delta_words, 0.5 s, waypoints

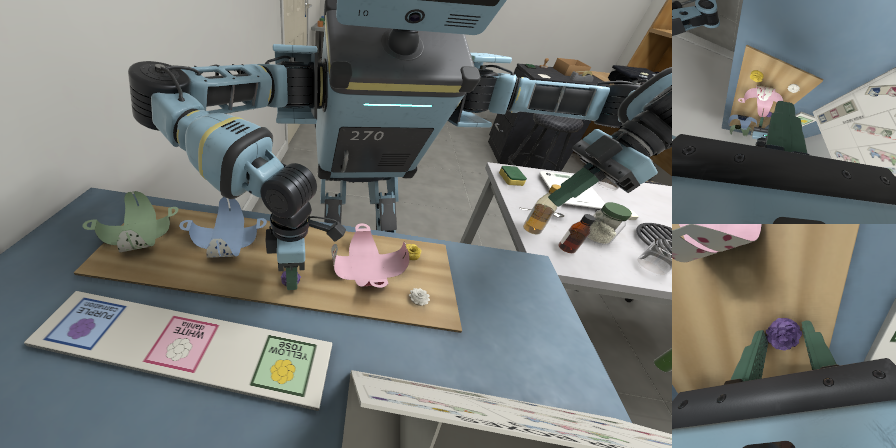R -57 506 433, -1 100 1, 12 1 -99, 43. L 431 314 479, -57 82 -7, 12 -1 -99, 0. Base. Camera 534, 4 64 76, 100 -7 0

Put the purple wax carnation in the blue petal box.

R up 27 tipaway 0 close 8 L right 0 open 1 B500500500
